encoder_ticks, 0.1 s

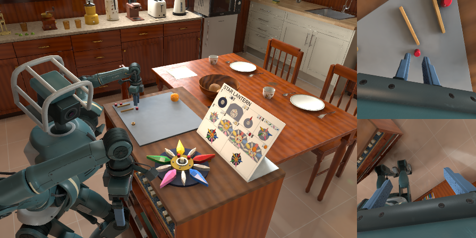R joints 2 133 25 97 -42 105 -157, 330 -349 280, 0 0 -100, 0 -100 0, 110. L joints 87 114 -71 105 -84 106 -17, 224 578 61, -1 -1 -100, 16 99 -1, 26. Torso joints 252. Base. Camera 470 -877 911, 0 83 -55, 100 1 2
2069,3567,2335,3149,1574,3240,261,110,3042,3342,1235,3242,1090,3252,1852,26,252,0,0,2048

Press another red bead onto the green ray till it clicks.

2068,3567,2335,3148,1574,3240,260,110,3041,3347,1229,3241,1088,3244,1852,26,252,0,0,2048
